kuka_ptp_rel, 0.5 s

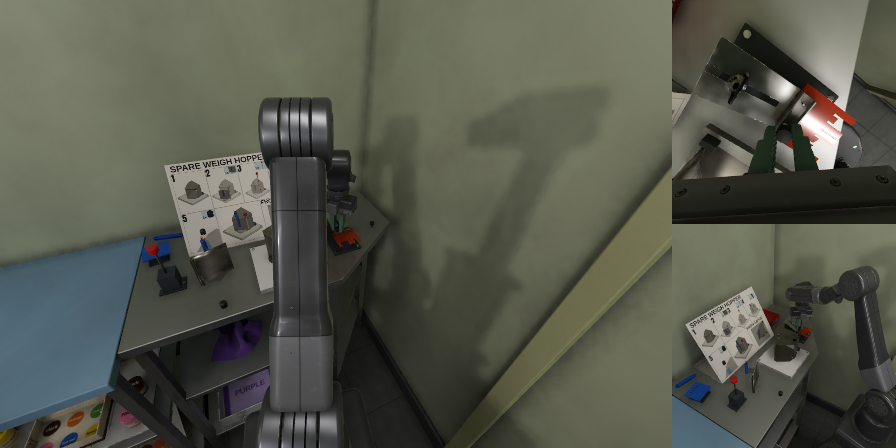R joints 11 41 71 0 69 -154, 598 -172 80, 0 0 -100, -61 -79 0, 17. Torso joints 423. Base. Camera -82 -19 601, 79 -17 -59, -21 -98 0

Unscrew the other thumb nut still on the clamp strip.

PTP_REL {A1 0.00, A2 0.11, A3 -0.18, A4 -0.02, A5 0.16, A6 -10.58}
GRIP(26.5)
